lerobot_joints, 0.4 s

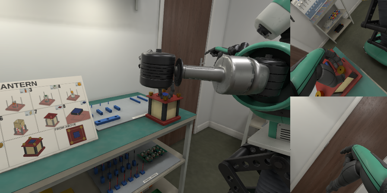R joints 67 96 -48 121 -134 34 -126, 564 -382 329, 65 0 -76, 76 -1 65, 72, tips 16 -12 123, 15 106 123, 6 44 74, -10 40 66, -21 39 59. L joints 102 56 -92 95 126 -77 -69, 470 162 162, -1 0 -100, 26 96 0, 25, tips 15 -27 124, 24 -66 125, 6 -67 125, -9 -42 56, -22 -42 51. Torso joints 224. Base. Camera -97 763 416, 74 -60 -30, -62 -78 4
{"right_j1.pos": 67.3, "right_j2.pos": 96.3, "right_j3.pos": -47.9, "right_j4.pos": 120.9, "right_j5.pos": -134.4, "right_j6.pos": 33.6, "right_j7.pos": -125.6, "right_grip.pos": 75, "right_thumb_x.pos": 15.6, "right_thumb_y.pos": -12.2, "right_thumb_z.pos": 123.0, "right_index_x.pos": 15.0, "right_index_y.pos": 105.9, "right_index_z.pos": 123.4, "right_middle_x.pos": 5.9, "right_middle_y.pos": 43.5, "right_middle_z.pos": 74.0, "right_ring_x.pos": -9.9, "right_ring_y.pos": 39.7, "right_ring_z.pos": 65.9, "right_little_x.pos": -21.5, "right_little_y.pos": 39.3, "right_little_z.pos": 59.5, "left_j1.pos": 101.9, "left_j2.pos": 55.6, "left_j3.pos": -91.5, "left_j4.pos": 95.4, "left_j5.pos": 126.2, "left_j6.pos": -76.7, "left_j7.pos": -69.2, "left_grip.pos": 26, "left_thumb_x.pos": 14.9, "left_thumb_y.pos": -26.9, "left_thumb_z.pos": 124.4, "left_index_x.pos": 24.4, "left_index_y.pos": -66.3, "left_index_z.pos": 125.5, "left_middle_x.pos": 6.1, "left_middle_y.pos": -67.2, "left_middle_z.pos": 125.3, "left_ring_x.pos": -9.4, "left_ring_y.pos": -42.1, "left_ring_z.pos": 56.1, "left_little_x.pos": -22.0, "left_little_y.pos": -42.0, "left_little_z.pos": 50.6, "t1.pos": 223.6, "forward.pos": 0.0, "left.pos": 0.0, "turn_left.pos": 0.0}

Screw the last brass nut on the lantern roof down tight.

{"right_j1.pos": 67.2, "right_j2.pos": 96.1, "right_j3.pos": -48.0, "right_j4.pos": 120.8, "right_j5.pos": -134.7, "right_j6.pos": 33.6, "right_j7.pos": -125.5, "right_grip.pos": 75, "right_thumb_x.pos": 15.6, "right_thumb_y.pos": -12.4, "right_thumb_z.pos": 123.1, "right_index_x.pos": 15.0, "right_index_y.pos": 106.0, "right_index_z.pos": 123.4, "right_middle_x.pos": 5.9, "right_middle_y.pos": 43.5, "right_middle_z.pos": 73.9, "right_ring_x.pos": -9.9, "right_ring_y.pos": 39.8, "right_ring_z.pos": 65.8, "right_little_x.pos": -21.3, "right_little_y.pos": 39.4, "right_little_z.pos": 59.4, "left_j1.pos": 108.7, "left_j2.pos": 68.9, "left_j3.pos": -98.7, "left_j4.pos": 117.4, "left_j5.pos": 100.0, "left_j6.pos": -52.5, "left_j7.pos": -10.2, "left_grip.pos": 28, "left_thumb_x.pos": 14.9, "left_thumb_y.pos": -25.7, "left_thumb_z.pos": 124.4, "left_index_x.pos": 24.3, "left_index_y.pos": -67.6, "left_index_z.pos": 125.5, "left_middle_x.pos": 6.0, "left_middle_y.pos": -68.4, "left_middle_z.pos": 125.3, "left_ring_x.pos": -9.9, "left_ring_y.pos": -40.9, "left_ring_z.pos": 61.9, "left_little_x.pos": -21.5, "left_little_y.pos": -40.5, "left_little_z.pos": 55.4, "t1.pos": 224.5, "forward.pos": -0.1, "left.pos": 0.0, "turn_left.pos": 0.0}
